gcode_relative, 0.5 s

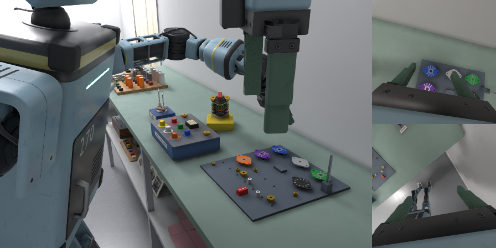R 398 -313 441, 0 0 -100, 0 -100 0, 110. L 621 385 150, 46 20 -87, 40 -92 0, 87. Base. Camera 325 -639 547, -3 93 -37, 100 2 -4

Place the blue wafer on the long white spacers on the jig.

T2 G91 G1 X2.6 Y-2.0 Z-79.1
